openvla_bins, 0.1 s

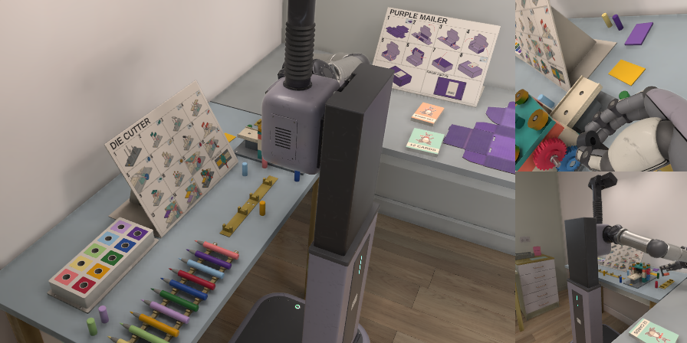R 69 -220 1822, 18 79 -59, -91 37 20, 13, tips 13 27 104, 19 51 105, 5 52 105, -8 36 47. Base. Camera 1007, 0 -81 -59

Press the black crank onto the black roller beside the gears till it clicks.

133 129 124 121 139 147 0 128 128 128 128 128 128 128 128 128 128 128 128 128 128 128
